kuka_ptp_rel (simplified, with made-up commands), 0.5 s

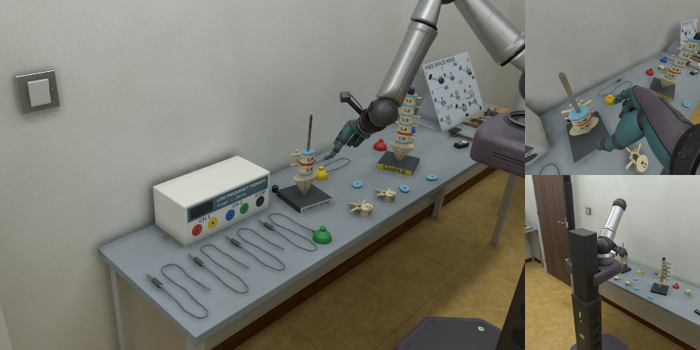R joints -19 53 25 111 73 -58 15, 518 213 198, 45 28 -85, 53 -85 0, 55, tips 15 -1 125, 15 95 126, 6 44 74, -10 40 66, -21 39 59. Torso joints 794. Base. Camera -308 1357 817, 62 -63 -46, -70 -72 4

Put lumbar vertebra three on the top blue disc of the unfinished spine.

PTP_REL {A1 -6.61, A2 8.54, A3 1.24, A4 3.94, A5 7.07, A6 -10.47, A7 19.12}
GRIP(44.0)
SET_thumb({thumb_x 0.2, thumb_y 4.1, thumb_z 0.2})
SET_index({index_x 0.0, index_y -7.0, index_z 0.6})
SET_middle({middle_x 0.0, middle_y 0.0, middle_z -1.4})
SET_ring({ring_x -1.0, ring_y 0.0, ring_z -0.4})
SET_little({little_x -0.6, little_y 0.0, little_z -0.8})
